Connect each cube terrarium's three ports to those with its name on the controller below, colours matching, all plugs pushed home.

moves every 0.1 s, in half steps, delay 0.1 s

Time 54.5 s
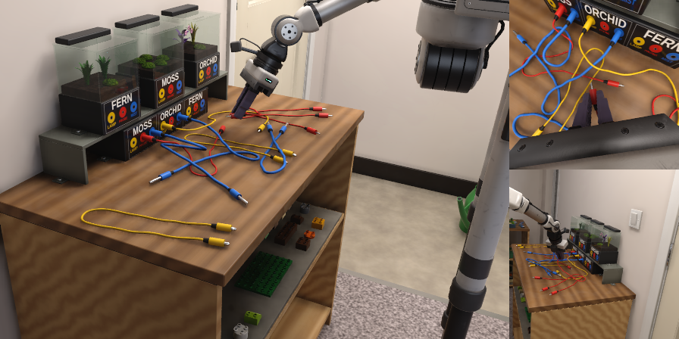C526 R497619557452587487474500597011e607529572

R457502487500560500500e443492502
R451504486500564500500e447540522
R441506486500566502500e441584535
R436512485500558502500e430594531
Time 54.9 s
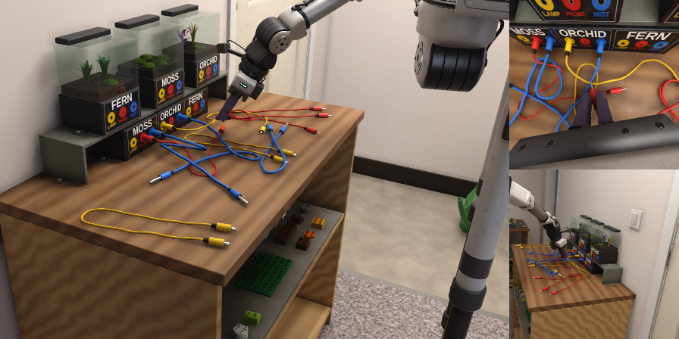C526 R488620554451587508516500599011e595526572

R438516484500544502500
R451522488500524502500
R466522492502510500500
R480516500500502500500
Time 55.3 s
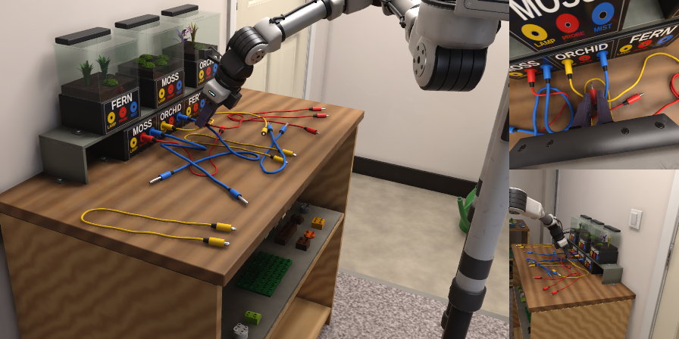C526 R477624551454587520540500591011e581540575

R485506505
hold
hold
hold
